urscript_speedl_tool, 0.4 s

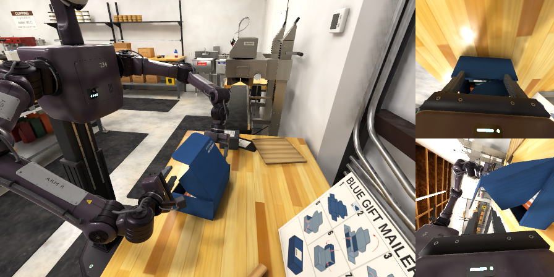R -124 409 534, 20 5 98, 31 95 -11, 30. L 25 505 774, -14 90 -40, 94 -1 -35, 90. Base. Camera 596, 0 46 89, 100 0 0

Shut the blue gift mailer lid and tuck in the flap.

speedl(in_tool([0.035, -0.060, -0.005, -0.15, 0.30, 0.82]), a=5) # right
rq_move(98) # right
speedl(in_tool([0.000, 0.000, 0.000, 0.00, 0.00, 0.00]), a=5) # left
rq_move(46) # left
set_base([0.000, 0.000, 0.000])
